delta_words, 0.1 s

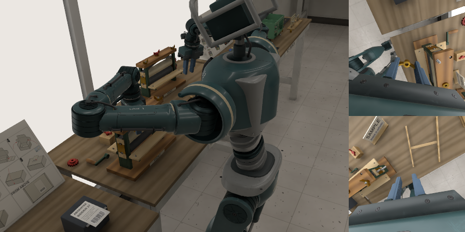R 28 680 1538, -15 99 8, 78 6 62, 28. L -180 709 1117, 0 100 0, -49 0 87, 39. Base. Camera 986, -3 51 86, 100 5 0

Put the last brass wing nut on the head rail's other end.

R right 0 L left 8 up 17 away 7 ccw 21 close 10 B500500500
